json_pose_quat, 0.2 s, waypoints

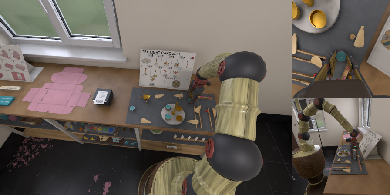R 616 -142 38, 0 0 -100, 97 25 0, 37. Base. Camera 51 191 865, 57 1 -82, 2 -100 0
{"arm": {"position": [0.616, -0.142, 0.038], "rotation": [0.001, 0.611, 0.791, 0.002], "gripper": 0.037}, "base": [0.000, 0.000, 0.000]}

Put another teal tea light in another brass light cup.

{"arm": {"position": [0.616, -0.142, 0.039], "gripper": 0.027}}
